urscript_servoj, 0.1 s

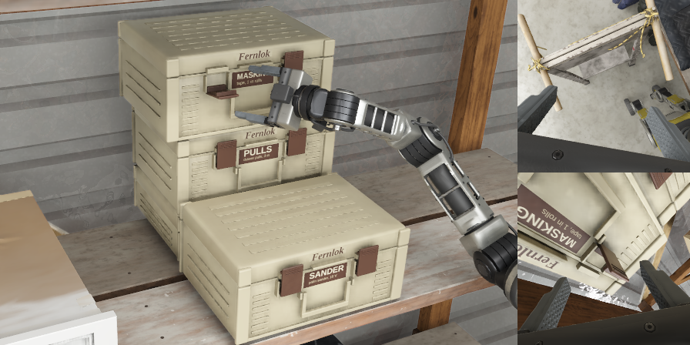R joints 158 45 -133 70 -132 81 -172, 496 -546 1549, 49 -87 -10, 46 35 -82, 86. L joints 162 38 -114 78 -48 109 0, 367 224 1438, 28 -7 -96, -62 -77 -13, 110. Torso joints 480. Camera 1235 835 2155, -44 -78 -45, -88 47 5
servoj([2.7565, 0.7811, -2.3138, 1.2263, -2.3043, 1.4132, -3.0081]) # right
rq_move(56) # right
servoj([2.8285, 0.6623, -1.9899, 1.3660, -0.8300, 1.8985, 0.0023]) # left
rq_move(0) # left
set_torso([0.480])

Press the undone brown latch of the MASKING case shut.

servoj([2.7008, 0.8259, -2.2835, 1.1913, -2.4819, 1.2982, -2.9795]) # right
servoj([2.8288, 0.6607, -1.9896, 1.3632, -0.8295, 1.9003, 0.0016]) # left
